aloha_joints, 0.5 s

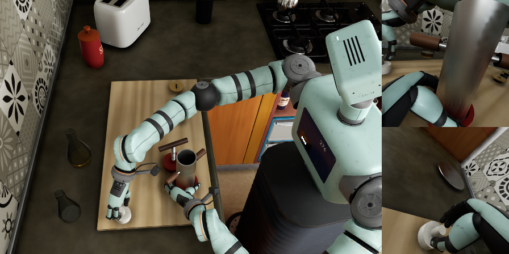R joints 89 20 -60 43 103 -67 4, 665 16 972, 0 0 -100, 63 78 0, 29, tips 13 18 105, 18 60 106, 4 60 105. L joints 52 39 -50 102 87 -41 60, 467 -48 947, -35 -77 -54, -91 42 -1, 72, tips 13 6 105, 18 -77 106, 4 -79 106. Torso joints 245. Base. Camera 595 449 1868, -17 -60 -78, -97 22 4
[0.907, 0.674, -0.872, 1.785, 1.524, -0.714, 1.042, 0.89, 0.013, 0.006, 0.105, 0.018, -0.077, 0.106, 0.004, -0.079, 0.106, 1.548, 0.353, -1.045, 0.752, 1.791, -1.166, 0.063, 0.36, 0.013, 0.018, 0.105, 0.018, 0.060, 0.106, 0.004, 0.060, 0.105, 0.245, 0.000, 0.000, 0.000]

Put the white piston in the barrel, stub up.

[0.908, 0.671, -0.874, 1.778, 1.528, -0.716, 1.039, 0.70, 0.014, -0.037, 0.104, 0.016, -0.048, 0.102, 0.003, -0.064, 0.104, 1.549, 0.351, -1.044, 0.746, 1.793, -1.166, 0.059, 0.10, 0.013, 0.032, 0.103, 0.018, 0.047, 0.105, 0.004, 0.050, 0.105, 0.244, 0.000, 0.000, 0.000]
